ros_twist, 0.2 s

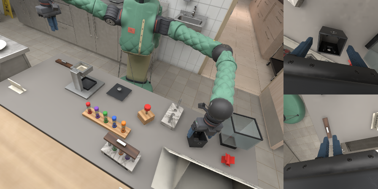R 619 -403 301, 0 0 -100, 97 -25 0, 12. L 956 526 74, 0 0 -100, -22 97 0, 96. Base. Camera 1384 248 687, -71 -7 -70, -21 97 12

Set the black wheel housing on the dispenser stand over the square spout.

right_twist: {linear: {x: -0.002, y: 0.000, z: 0.001}, angular: {x: 0.00, y: 0.00, z: 0.00}}
right_gripper: {position: 0.012}
left_twist: {linear: {x: 0.001, y: 0.002, z: -0.062}, angular: {x: 0.00, y: 0.00, z: 0.00}}
left_gripper: {position: 0.096}
cmd_vel: {linear: {x: 0.000, y: 0.000}, angular: {z: 0.00}}
